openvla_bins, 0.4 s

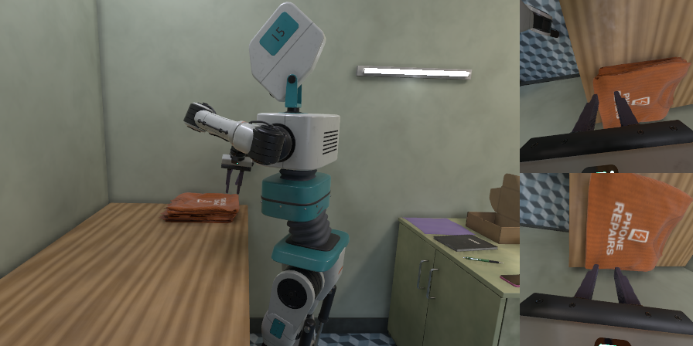R -141 39 1690, -38 86 35, -92 -35 -15, 38. L -123 78 1498, -16 87 47, -99 -12 -11, 38. Base. Camera 518, 3 -98 -19

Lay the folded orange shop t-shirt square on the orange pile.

120 107 115 128 128 128 75 120 107 117 129 128 128 76 128 128 128
